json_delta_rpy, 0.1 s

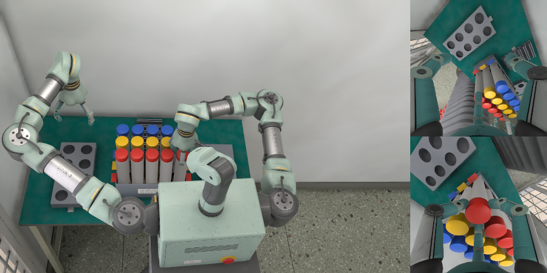R 372 26 1036, 0 0 -100, -33 94 0, 41, tips 0 -29 146, 24 14 146, -25 14 146. L 509 403 1126, 0 0 -100, 98 -18 0, 110, tips 0 63 147, 54 -31 147, -54 -32 147. Base. Camera -426 190 2264, 57 -17 -80, -12 -99 12

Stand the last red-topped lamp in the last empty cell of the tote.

{"right": {"grip": 0.31, "thumb": {"thumb_x": 0.0, "thumb_y": -6.7, "thumb_z": 1.8}, "index": {"index_x": 8.4, "index_y": 5.1, "index_z": 2.7}, "middle": {"middle_x": -8.8, "middle_y": 5.2, "middle_z": 2.7}}, "left": {"grip": 0.78}}
